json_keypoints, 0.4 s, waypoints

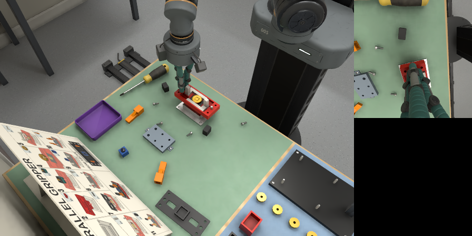R 380 -150 71, 1 0 -100, -86 -50 0, 6. Base. Camera 840 297 809, -40 -42 -82, -69 72 -3
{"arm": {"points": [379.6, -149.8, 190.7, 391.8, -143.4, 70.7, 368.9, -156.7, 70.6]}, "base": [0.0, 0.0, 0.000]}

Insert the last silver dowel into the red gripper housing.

{"arm": {"points": [379.2, -149.8, 189.8, 395.9, -140.3, 70.0, 364.2, -158.7, 69.7]}, "base": [0.0, -0.5, 0.000]}
